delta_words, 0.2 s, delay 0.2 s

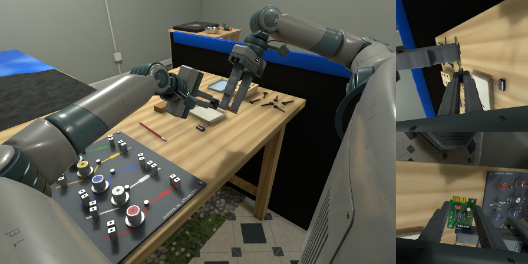R 89 332 634, -38 85 -37, -61 -53 -59, 49. L 43 334 665, 60 54 60, -39 84 -37, 8. Camera 467, -1 55 83, 100 1 0

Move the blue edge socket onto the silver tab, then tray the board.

R right 0 tipaway 0 close 10 L right 0 tipaway 0 close 8
